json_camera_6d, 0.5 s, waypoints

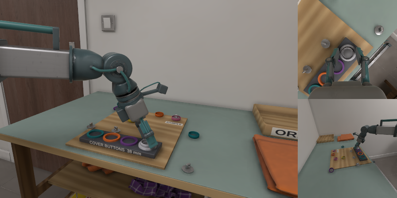R -2 114 568, 35 84 41, 37 27 -89, 48. Camera 320, 3 -96 -28
{"arm": {"position": [-0.002, 0.114, 0.568], "rotation": [0.861, -0.462, 0.212, 0.366, 0.274, -0.889], "gripper": 0.048}}

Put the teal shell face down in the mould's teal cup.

{"arm": {"position": [0.013, 0.097, 0.573], "rotation": [0.859, -0.465, 0.216, 0.369, 0.270, -0.889], "gripper": 0.048}}
